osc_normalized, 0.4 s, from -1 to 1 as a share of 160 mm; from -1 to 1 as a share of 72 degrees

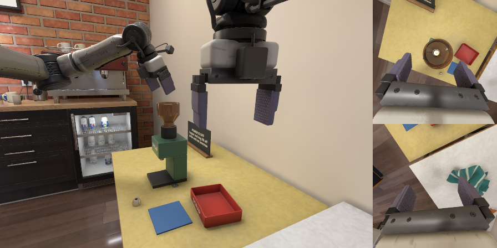R 500 64 324, 2 3 -100, 98 -19 1, 94. L 497 469 355, 45 17 -88, 25 -97 -6, 94. Camera 330 -160 375, 37 90 -23, 92 -38 1

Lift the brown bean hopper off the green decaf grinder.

[0.000, 0.000, 0.000, 0.000, 0.000, 0.000, -1.00, 0.181, -0.005, 0.034, -0.020, -0.064, 0.121, -1.00]
